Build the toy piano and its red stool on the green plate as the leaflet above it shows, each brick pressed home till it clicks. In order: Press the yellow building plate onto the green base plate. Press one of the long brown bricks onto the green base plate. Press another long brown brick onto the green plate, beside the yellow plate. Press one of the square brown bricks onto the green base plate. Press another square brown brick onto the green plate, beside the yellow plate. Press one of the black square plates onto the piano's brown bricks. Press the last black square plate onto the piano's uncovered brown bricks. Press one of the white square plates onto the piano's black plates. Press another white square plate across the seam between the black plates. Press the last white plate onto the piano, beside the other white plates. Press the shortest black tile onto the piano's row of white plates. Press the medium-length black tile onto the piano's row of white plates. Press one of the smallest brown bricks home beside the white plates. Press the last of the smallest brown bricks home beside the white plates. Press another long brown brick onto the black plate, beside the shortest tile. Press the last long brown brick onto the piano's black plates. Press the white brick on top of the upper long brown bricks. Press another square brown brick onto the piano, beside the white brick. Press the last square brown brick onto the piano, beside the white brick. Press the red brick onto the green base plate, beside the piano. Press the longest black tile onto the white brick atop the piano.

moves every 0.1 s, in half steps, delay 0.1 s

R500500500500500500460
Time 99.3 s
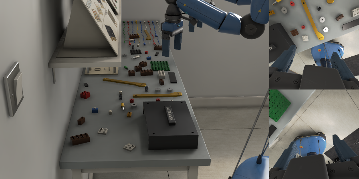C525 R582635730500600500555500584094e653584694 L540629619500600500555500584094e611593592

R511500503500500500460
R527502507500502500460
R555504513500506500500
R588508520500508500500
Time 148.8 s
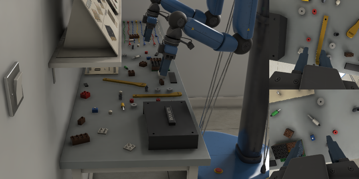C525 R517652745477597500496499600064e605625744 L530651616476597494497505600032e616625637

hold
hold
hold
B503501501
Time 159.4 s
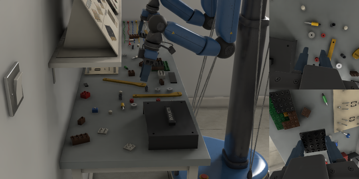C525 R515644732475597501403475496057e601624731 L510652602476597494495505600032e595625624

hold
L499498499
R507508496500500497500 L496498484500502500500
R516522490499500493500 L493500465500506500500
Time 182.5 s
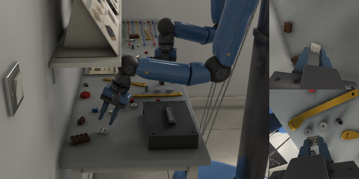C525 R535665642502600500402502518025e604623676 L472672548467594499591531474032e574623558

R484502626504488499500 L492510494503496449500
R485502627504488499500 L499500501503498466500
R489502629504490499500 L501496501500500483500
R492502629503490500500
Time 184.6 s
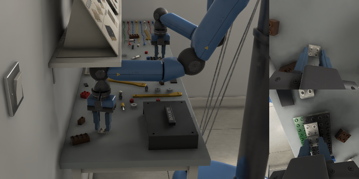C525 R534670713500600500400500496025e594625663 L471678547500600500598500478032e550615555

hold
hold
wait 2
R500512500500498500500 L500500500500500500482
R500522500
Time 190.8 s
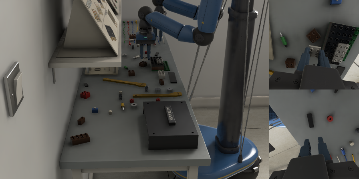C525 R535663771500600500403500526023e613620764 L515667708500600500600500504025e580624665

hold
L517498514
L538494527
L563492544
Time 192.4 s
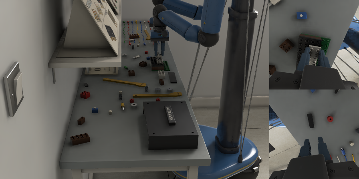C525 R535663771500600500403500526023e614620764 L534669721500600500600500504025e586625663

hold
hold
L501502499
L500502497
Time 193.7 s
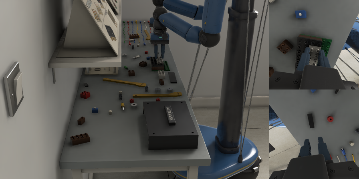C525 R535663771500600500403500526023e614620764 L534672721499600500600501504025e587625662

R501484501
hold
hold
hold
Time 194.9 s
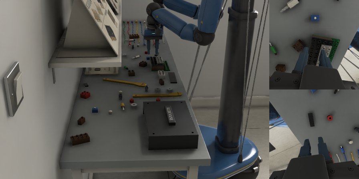C525 R536660771500600500403500526023e613620764 L522664721499600500600501504032e580624668

L421484499
L452490500
L479494498
L494498500
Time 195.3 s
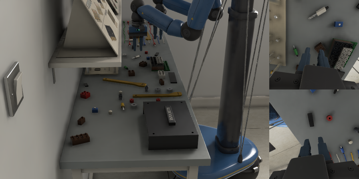C525 R535661771500600500403500526023e613620764 L505661721500600500600500504023e567621675

hold
hold
hold
hold
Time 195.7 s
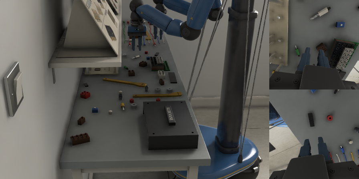C525 R536661771500600500403500526023e613620764 L504660721499600500600501504023e567621675

R499500499
R497500500
hold
hold
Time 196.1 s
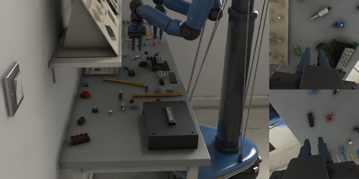C525 R535661771500600500403500526023e613621764 L504660721499600500600501504023e567621675

hold
R500504500 L500504500
R501516499e500518500 L500518500e499518501
R501532499e500536500 L501532499e499536501
R500538500e497544500 L501538499e499542501
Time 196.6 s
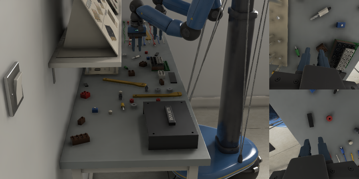C525 R535662771500600500403500526023e613622764 L504662721499600500600501504023e567622675

R499532501e497536500 L500532500e499534501
R500520500e500522500 L500520500e499520501
hold
hold
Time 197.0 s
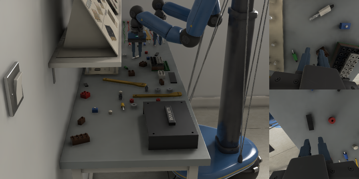C525 R535669771500600500403500526023e613629764 L504669721500600500600500504023e567630675

hold
L500500500
hold
L494496491500500503500
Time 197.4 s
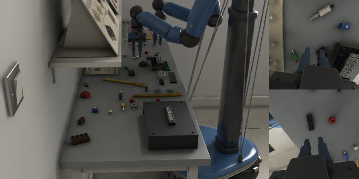C525 R535669771500600500403500526023e613629764 L504669721499600500600501504023e567629675

L487488482501498507500
L472478460503492517500
L457466436505488528500
L444460418507486535500
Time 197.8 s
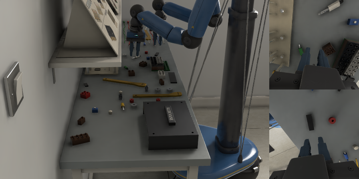C525 R535669771500600500403500526023e613629764 L499666715490599502599510508023e569630673

L436460406510486538500
L430466400510484538500
L426476399508484537500
L423490399508486534500
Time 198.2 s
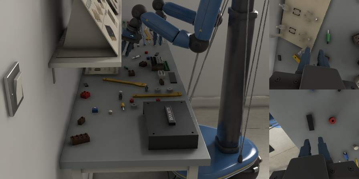C525 R535669771500600500403500526023e613629764 L485657694462592506591536521023e575632665

L422504400508488528500
L421524406506488520500
L421544412503490511500
L419552417499490499500
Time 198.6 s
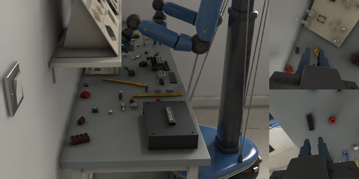C525 R535669771500600500403500526023e613629764 L467660673446584507581550531023e576633661

L413552420497492483500
L417544433496494470500
L430532446495494460500
L445522459495494458500
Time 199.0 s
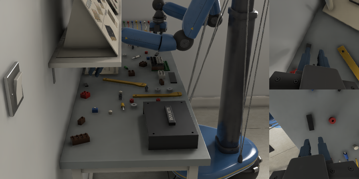C525 R535669771500600500403500526023e613629764 L449671657459591502586537535023e556628658

L465516476496496467500
L483512489497498480500
L496504496
hold
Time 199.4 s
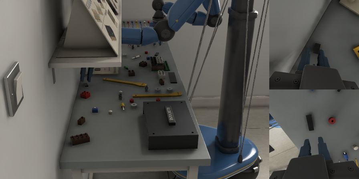C525 R535669771500600500403500526023e613629764 L442675652479598499591519536023e535616656

hold
hold
L501504501504480499500
L503510500507462499500
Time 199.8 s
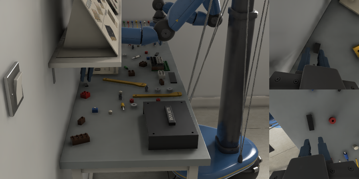C525 R535669771500600500403500526023e613629764 L443675652479598499590519538023e534615656

L503516500506472500500
L501520501503490500500
L500520500
L500514500500500500478
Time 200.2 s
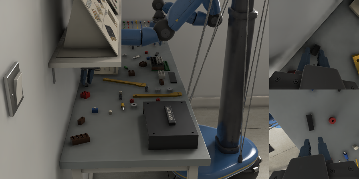C525 R535669771500600500403500526023e613629764 L443678652480598499583517553023e534615656

L500506500
hold
L500502500
hold
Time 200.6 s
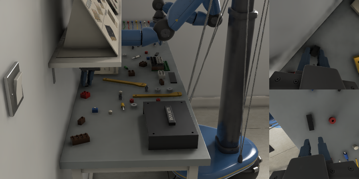C525 R535669771500600500403500526023e613629764 L443680652480598499583517553017e534615656

hold
hold
hold
L500502500500500500522
L500500500
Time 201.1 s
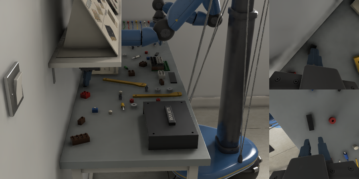C525 R535669771500600500403500526023e613629764 L443680652480598499583517553000e534615656

hold
hold
hold
hold
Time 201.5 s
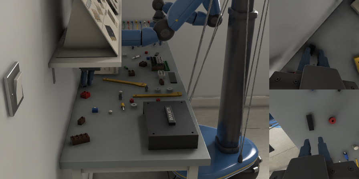C525 R535669771500600500403500526023e613629764 L443680652480598499583517553022e534615656

hold
L499498501
L500490500
L500480500
L501476499
L501476499
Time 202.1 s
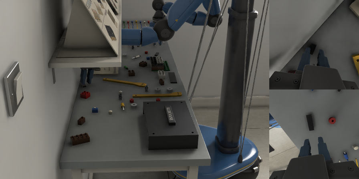C525 R535669771500600500403500526023e613629764 L443677652480598499583517553022e534615656

L500486500
hold
hold
hold
L492504500496518507500
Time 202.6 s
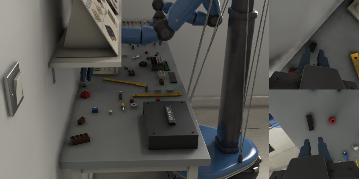C525 R535669771500600500403500526023e613629764 L443674652480598499583517553022e534615656

L483508500491532511500
L489514500494524508500
L497520500
L500520500
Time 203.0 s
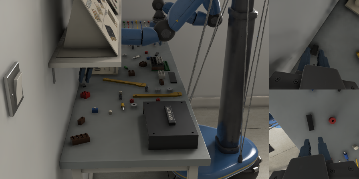C525 R535669771500600500403500526023e613629764 L440676652475597499589524539022e535616656

L500514500500500500478
hold
hold
hold
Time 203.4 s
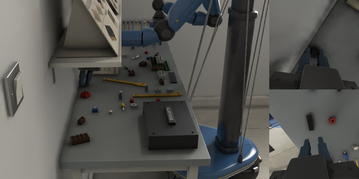C525 R535669771500600500403500526023e613629764 L440680652474597499589524539022e535616656

hold
hold
hold
hold
L500488500501496504500
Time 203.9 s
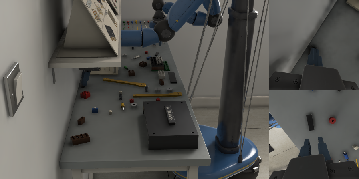C525 R535669771500600500403500526023e613629764 L440679652474597499589524539000e535616656

L500474497506488509500
L501466493514468514500
L504464487522450520540
L506474486528440520500
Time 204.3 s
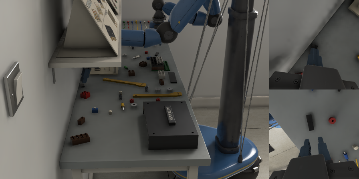C525 R535669771500600500403500526023e613629764 L440675651468595501582527551000e539618656

L503484489530434516500
L500492494531432509500
L496496499530430504500
L493498504527430499500
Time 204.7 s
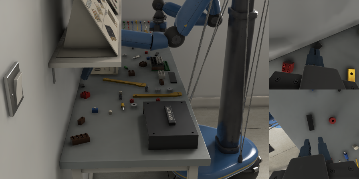C525 R535669771500600500403500526023e613629764 L441671649457590502544519588009e546623655

L493500510523430495500
L491508511518432490500
L493514510513438487500
L494516506506454489500
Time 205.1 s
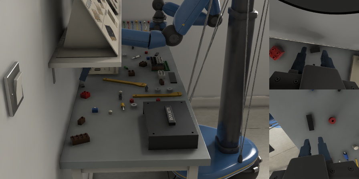C525 R535669771500600500403500526023e613629764 L440671650460592496493502600040e543621657

L497516503501472493500
L500510500500486497500
L500502500
hold
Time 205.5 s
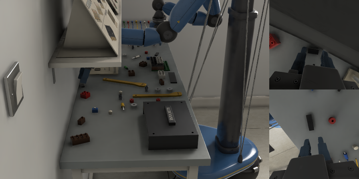C525 R535669771500600500403500526023e613629764 L439675651468594489469500595040e538618658

hold
L500514500500500500500
L500526500500498500500
L500524500
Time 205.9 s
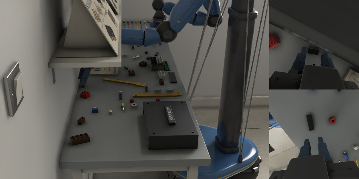C525 R535669771500600500403500526023e613629764 L439676651468594489469500595040e537618658

L500516500
L500508500
hold
hold
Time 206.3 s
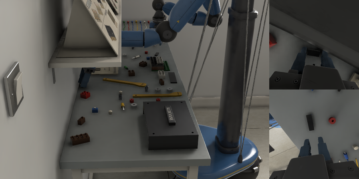C525 R535669771500600500403500526023e613629764 L439680651468594489468500595040e537617658

L500500500500500500486
hold
hold
hold
hold
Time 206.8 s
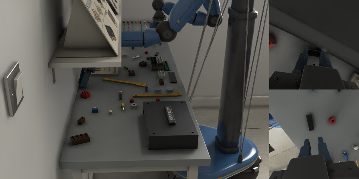C525 R535669771500600500403500526023e613629764 L438680651468594489468500595031e537617658

hold
L501498499500500500494
hold
L500500500
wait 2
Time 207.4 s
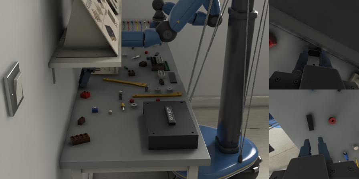C525 R535669771500600500403500526023e613629764 L439680651468594489468500595031e537617658

L506496500
L514494500
L527496499
L540496497
L548500498
